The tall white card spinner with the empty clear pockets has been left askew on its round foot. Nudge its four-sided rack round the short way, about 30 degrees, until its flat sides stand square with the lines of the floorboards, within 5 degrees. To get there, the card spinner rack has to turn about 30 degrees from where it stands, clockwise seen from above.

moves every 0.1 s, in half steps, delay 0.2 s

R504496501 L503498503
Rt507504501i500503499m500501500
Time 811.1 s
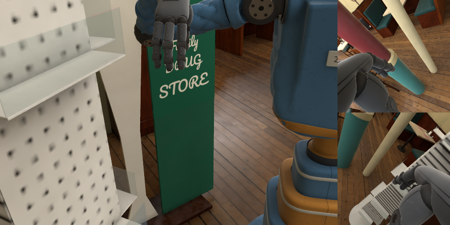C528 R503553415500600500479500402096t517487622i529606624m506607625r482607621e483558489 L587512351500600500521500598096t517513622i529394623m506393625r482393621e667490381

Rt537526501i501512494m500509498r500504499
R501498503t558556488i503527483m500525493r499513495
Rt549580467i504531477m500533487r497527485
Rt509586454i503523481m500529484r497530480
Rt482562464m500520485
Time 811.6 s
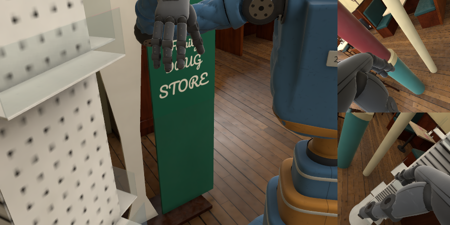C528 R503554415500600500479500402082t568526618i531623615m506626621r481616618e483558489 L587512352500600500521500598096t517513622i529394623m506393625r482393621e667490381

Rt483528484m500509491
Rt493506498m500501499
Rt496495508i500496503m500470519r501488510
Rt489489514i499488510m500416514r506441521
Rt480484515i498478514m500397472r509403492
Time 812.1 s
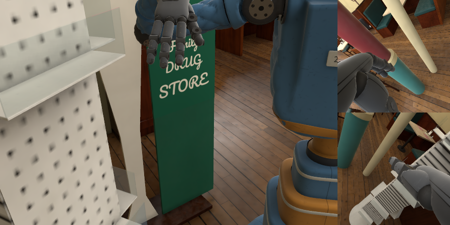C528 R503554415500600500479500402028t565598577i533637603m506648606r478642600e483558489 L587512352500600500521500598096t517513622i529394623m506393625r482393621e667490381

Rt477485510i498484510m500429444r507416450
Rt482488507i499491504r502460441
Rt492495501i500498500
Rt497497502i500499500m500500493
Rt498499501i500502499m500501495
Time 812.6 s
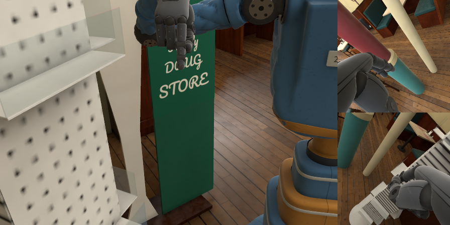C528 R503554415500600500479500402000t538579595i529610622m506540571r487537565e483558489 L587512352500600500521500598096t517513622i529394623m506393625r482393621e667490381

R496500494495502502500t498499500r500500499
R485504484489504507500i500504498m500500498
R472510471481508510500t500500499
R464514459474510512500
R461518454470512513500
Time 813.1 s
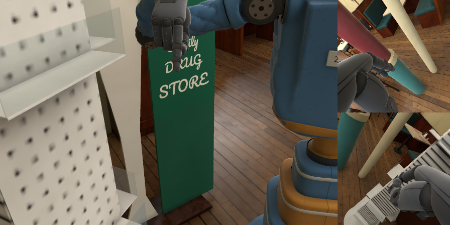C528 R500555412497600495477494403000t535577595i529607623m506540565r487537559e484560490 L587512352500600500521500598096t517513622i529394623m506393625r482393621e667490381

R463518455469514514500
R467518456469514514500
R469518457469512516500
R471518458469512516500
R474518459469512514500
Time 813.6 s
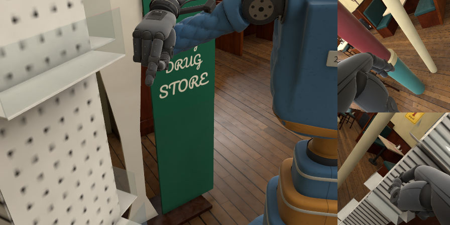C528 R489560399483594470468465412000t535577595i529607623m506540565r487537559e489572492 L587512352500600500521500598096t517513622i529394623m506393625r482393621e667490381

R478518460469514514500
R480518461469514514500e532546499
R484518462469512514500e536552494
R485516465469512516500 L504498501
R489516466469512516500
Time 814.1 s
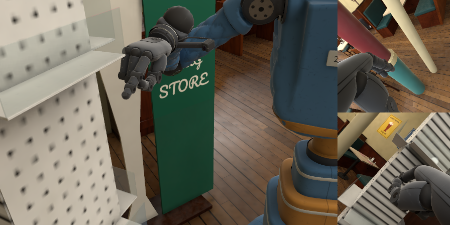C528 R481565386466579448465438430000t535577595i529607623m506540565r487537559e497584493 L587512352500600500521500598096t517513622i529394623m506393625r482393621e667490381

R493516466469512514500
R496514469472512513500
R499512474474512512500
R500510481479510512500
R501506485484506509500
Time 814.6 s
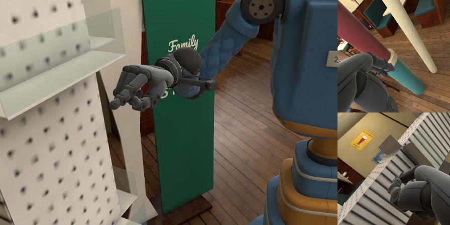C528 R478570376450557435468418454000t535577595i529607623m506540565r487537559e513603486 L587512351500600500521500598096t517513622i529394623m506393625r482393621e667490381

R503502492490504505500
hold
hold
R501496503
hold
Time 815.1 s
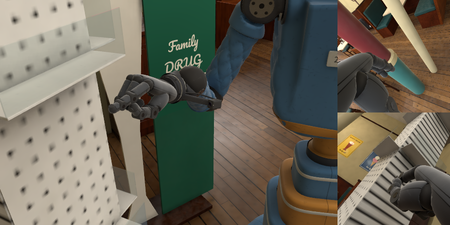C528 R477571373444547432470412464000t535577595i529607623m506540565r487537559e525611480 L587512351500600500521500598096t517513622i529394623m506393625r482393621e667490381

hold
R503494503
R505492504
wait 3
R495500492
R485502482
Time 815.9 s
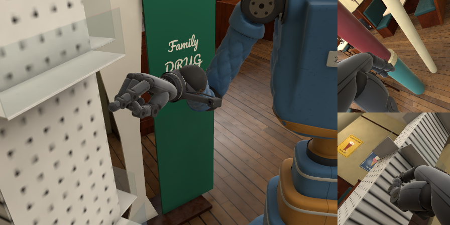C528 R478570373444547432470412464000t535577595i529607623m506540565r487537559e525611480 L587512351500600500521500598096t517513622i529394623m506393625r482393621e667490381

R484500473
R486496469
R487496472
R490496475
R499496478e493496478
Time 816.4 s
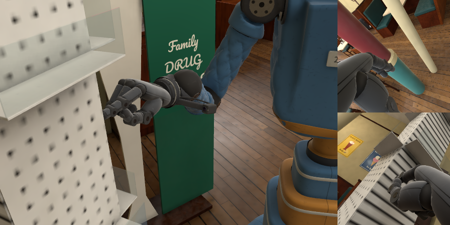C528 R474571367444547432470412464000t535577595i529607623m506540565r487537559e523610475 L587512351500600500521500598096t517513622i529394623m506393625r482393621e667490381

R509496480
R512498479i500503498
R513496475i500504497
R511498474i501504497
R509498476i501505496
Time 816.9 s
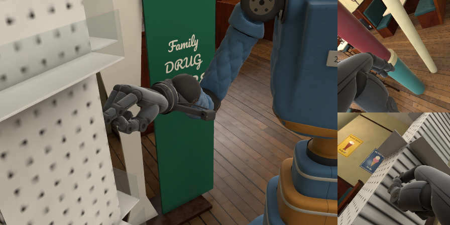C528 R473571361444547432470412464000t535577595i529606623m506540565r487537559e522610468 L587512352500600500521500598096t517513622i529394623m506393625r482393621e667490381

R509498476
R506496477i501504496
R504496476i501504496
R504496476i500501497
R503496480i500503497
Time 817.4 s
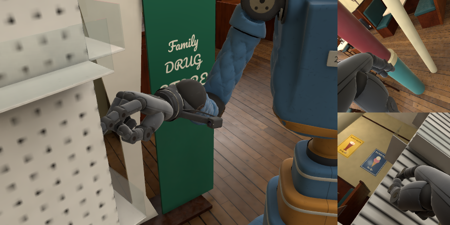C528 R475571354444547432470412464000t535577595i529609620m506540565r487537559e524610461 L587512351500600500521500598096t517513622i529394623m506393625r482393621e667490381

R504498484i500503498
R502498490i500502500
R502496494
R501496498i500501501
Ri500501501
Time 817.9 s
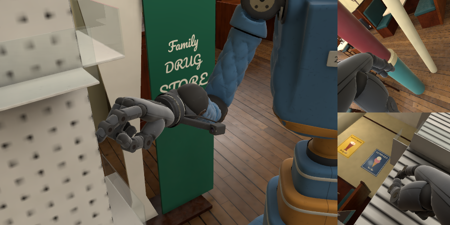C528 R476571349444547432470412464000t535577595i530611617m506540565r487537559e525610456 L587512351500600500521500598096t517513622i529394623m506393625r482393621e667490381

hold
Ri500500501
R502496505
R514498514i500500501
R529498525
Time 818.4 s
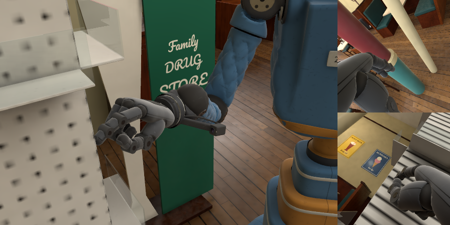C528 R476571348444547431471412464000t535577595i530611619m506540565r487537559e525610456 L587512351500600500521500598096t517513622i529394623m506393625r482393621e667490381

R547496540i500499501
R559496553e529518542
R566496558e534518546
R566496558e539518544
R555498548
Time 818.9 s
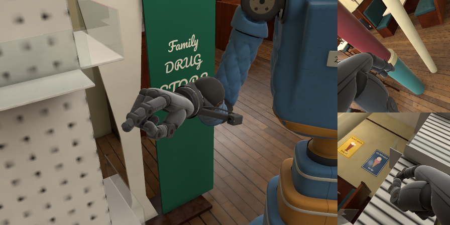C528 R487571358444547432470412464000t535577595i530610620m506540565r487537559e530613463 L587512351500600500521500598096t517513622i529394623m506393625r482393621e667490381

R541498534
R523498519
hold
hold
hold
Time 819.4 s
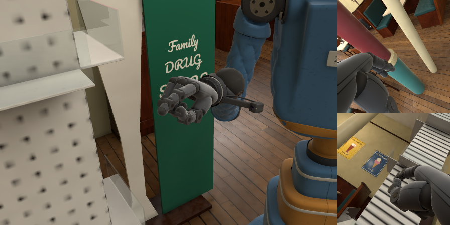C528 R497571367444547432470412464000t535577595i530610620m506540565r487537559e539616472 L587512351500600500521500598096t517513622i529394623m506393625r482393621e667490381

R502496501
hold
hold
hold
hold
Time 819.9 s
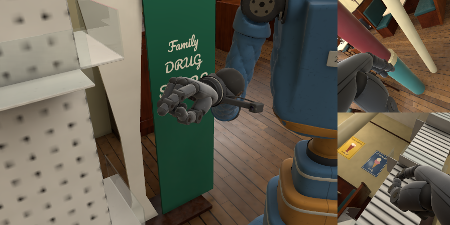C528 R497571367444547432470412464000t535577595i530610620m506540565r487537559e539616472 L587512351500600500521500598096t517513622i529394623m506393625r482393621e667490381

hold
hold
hold
hold
hold
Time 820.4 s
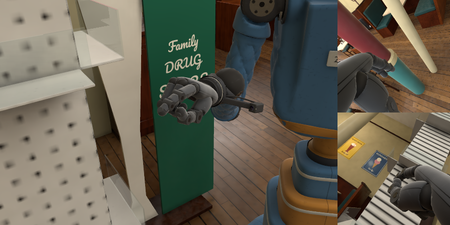C528 R497571367444547432470412464000t535577595i530610620m506540565r487537559e539616472 L587512351500600500521500598096t517513622i529394623m506393625r482393621e667490381

done
